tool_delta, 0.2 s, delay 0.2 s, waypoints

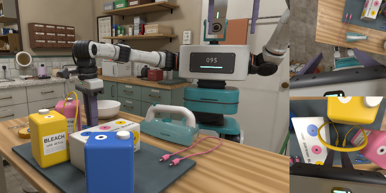R -186 255 727, 3 100 7, -63 -3 77, 24. L 305 -73 788, 0 100 0, -93 0 36, 128. Base. Camera 1224, 0 21 98, 100 -1 0

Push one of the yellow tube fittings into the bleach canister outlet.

R511492535498503500500 L500501500 B499500500
